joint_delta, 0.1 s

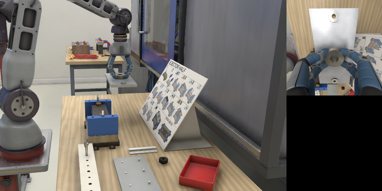R joints -22 6 108 0 67 22, 717 168 1056, 0 0 -100, 100 1 0, 28, tips 19 -21 146, 18 23 146, -18 22 146, -18 -22 146. Torso joints 322. Base. Camera 504 -1166 1353, 23 93 -28, 97 -23 2

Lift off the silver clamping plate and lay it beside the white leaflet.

R466550435502512533486t499536480i500451467m500451468r500549468 B500500500
